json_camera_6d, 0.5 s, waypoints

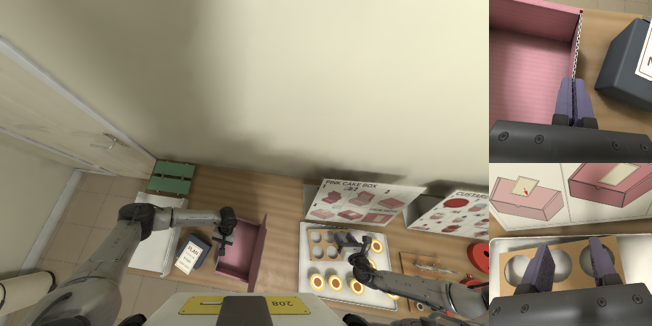R 465 349 770, 0 -44 90, 100 1 0, 46. L -105 388 764, -19 89 41, -96 -25 9, 3. Base. Head 0 69. Camera 931, 0 -36 -93
{"right": {"position": [0.465, 0.349, 0.770], "rotation": [0.009, -0.899, -0.437, 1.000, 0.010, 0.000], "gripper": 0.046}, "left": {"position": [-0.105, 0.388, 0.764], "rotation": [-0.184, 0.382, -0.906, -0.964, -0.251, 0.090], "gripper": 0.003}, "base": [0.000, 0.000, 0.000], "head": [0.000, 1.200]}

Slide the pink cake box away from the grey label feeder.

{"right": {"position": [0.465, 0.349, 0.770], "rotation": [0.009, -0.900, -0.437, 1.000, 0.011, 0.000], "gripper": 0.046}, "left": {"position": [-0.064, 0.421, 0.751], "rotation": [0.234, 0.364, -0.901, -0.943, 0.311, -0.119], "gripper": 0.000}, "base": [0.000, 0.000, 0.000], "head": [-0.001, 1.200]}
